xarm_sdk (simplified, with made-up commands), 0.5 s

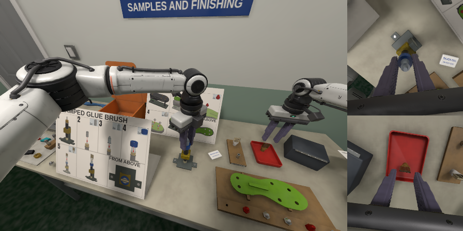R 589 -400 93, 0 0 -100, 12 99 0, 38. L 468 -3 137, 0 0 -100, 75 -66 0, 30. Base. Camera 157 11 510, 80 10 -60, 13 -99 0
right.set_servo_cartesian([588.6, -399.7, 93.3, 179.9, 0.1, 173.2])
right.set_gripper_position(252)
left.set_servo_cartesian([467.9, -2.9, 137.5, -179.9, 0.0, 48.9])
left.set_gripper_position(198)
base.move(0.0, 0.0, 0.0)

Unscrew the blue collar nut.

right.set_servo_cartesian([588.5, -400.6, 93.3, 179.9, 0.0, 173.1])
left.set_servo_cartesian([468.0, -4.0, 137.4, -180.0, -0.1, 115.5])
left.set_gripper_position(134)
base.move(-0.1, 0.0, 0.0)
